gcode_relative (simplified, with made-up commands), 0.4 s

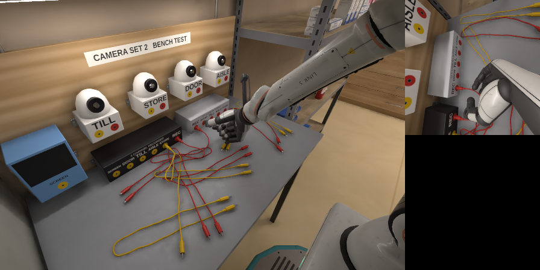R 664 -67 878, 77 43 -47, 2 -75 -66, 12, tips 24 43 155, 25 91 157, 9 62 105, -14 57 93, -31 56 84. Base. Camera 240 401 1344, 55 -55 -63, -71 -71 0

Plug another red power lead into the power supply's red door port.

G91 G1 X-21.3 Y2.8 Z9.6 A15.3 B3.9 C-3.8 S12.2
